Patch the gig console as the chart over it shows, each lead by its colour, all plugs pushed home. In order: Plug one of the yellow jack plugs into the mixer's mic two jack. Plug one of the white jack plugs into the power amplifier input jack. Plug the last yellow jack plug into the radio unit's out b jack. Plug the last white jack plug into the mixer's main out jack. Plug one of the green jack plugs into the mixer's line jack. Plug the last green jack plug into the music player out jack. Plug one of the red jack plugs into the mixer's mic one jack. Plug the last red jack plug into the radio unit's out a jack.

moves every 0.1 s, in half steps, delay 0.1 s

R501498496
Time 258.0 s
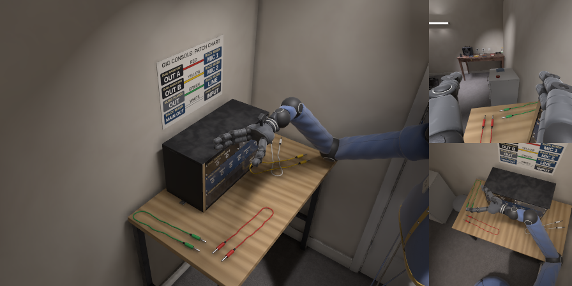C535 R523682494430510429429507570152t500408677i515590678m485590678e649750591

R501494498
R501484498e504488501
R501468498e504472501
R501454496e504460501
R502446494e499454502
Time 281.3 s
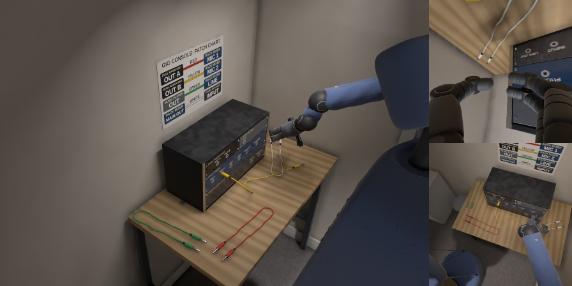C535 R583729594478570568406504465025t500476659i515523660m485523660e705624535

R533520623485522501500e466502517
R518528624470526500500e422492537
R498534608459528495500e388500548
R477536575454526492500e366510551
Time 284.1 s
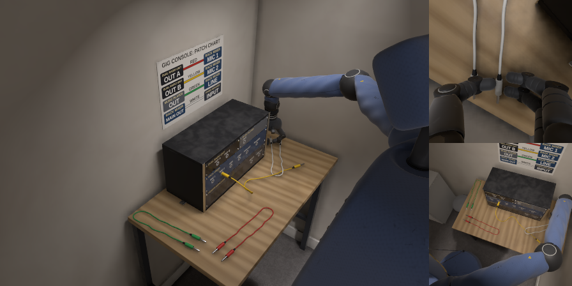C535 R580773636509599512401508506013t500481659i515517659m485515661e638644550

Rt500498500i500496501m500494500
R501502496501500498500i500496501m500499499
hold
Ri500497502
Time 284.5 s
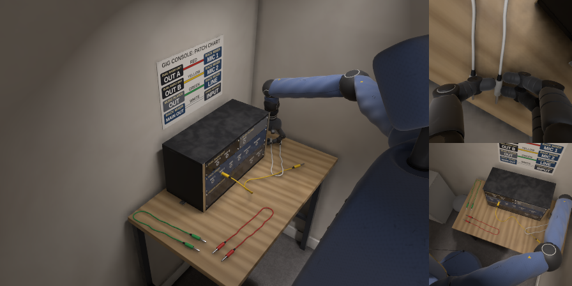C535 R580773636509599512401508506009t500480659i515512659m485511660e638644550

Ri500497502m500501500
Ri500497502
Rt500505498i500499500m500498499
hold
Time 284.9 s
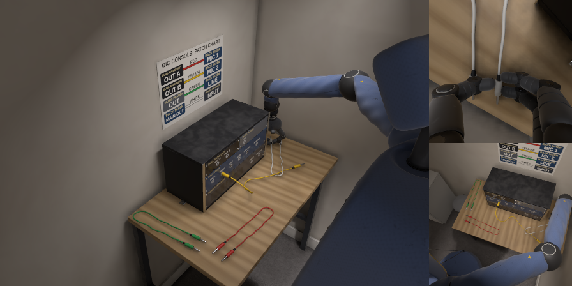C535 R580773636509599512401509506009t500479659i515508659m485512660e638644550

Rt500506498m500497499
R501498496
R501478496
R505456493502498501500
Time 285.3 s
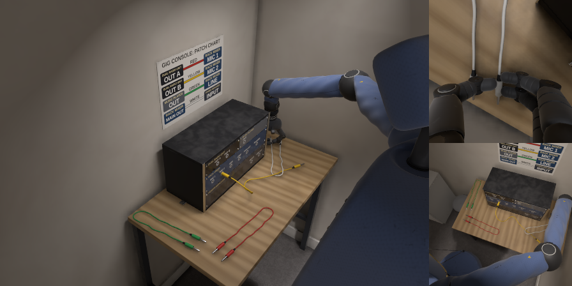C535 R580773636510599512401509506006t500482658i515509659m485512660e639643550

R521448482508490503500i500498500m500497499e564462500
R542456467512480507500t500504498i500497499e610454498
R553464456516474508500m500496498e634462490
R551476442520470510500t500505498i500496498m500495498e644474481
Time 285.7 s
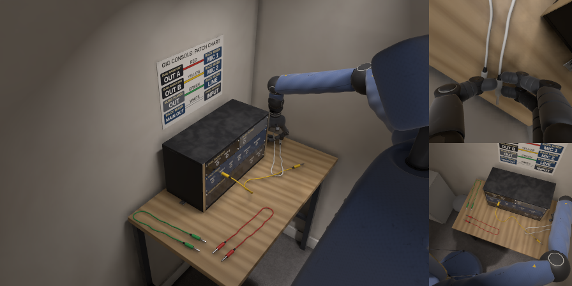C535 R586764632505598519400506497005t500483658i515509660m485512660e660633550

R546492427523468508500t500506498
R541496413525466507500t500506497m500494497
R525498392530464505500t500507497i500495498
R510496376533466504500t500507496e612506463
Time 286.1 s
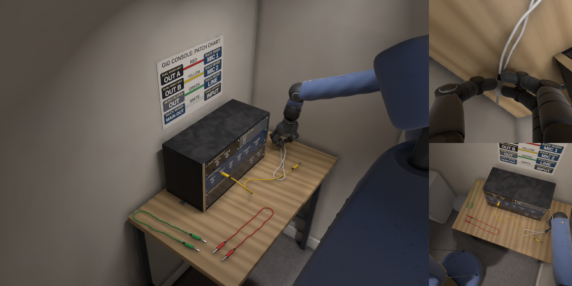C535 R595762617494593536403504475005t500483659i515509660m485512660e690632542

R495496368532468499500t500508496i500494497m500493496
R485498369530470498500
R475498371525472495500
R467498377514470490500t500509495i500493496m500492496e503506499
